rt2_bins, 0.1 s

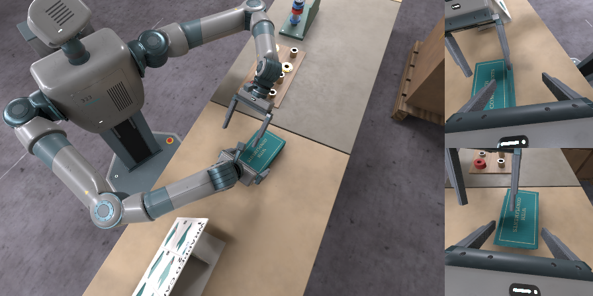R 591 287 934, -18 62 -76, 97 24 -4, 128. L 484 323 949, 17 -63 -76, -97 -24 -2, 128. Base. Camera 887 -32 1855, -39 26 -88, 62 78 -4

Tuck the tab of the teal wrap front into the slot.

0 126 122 144 128 128 128 0 128 139 140 128 128 128 0 128 128 128
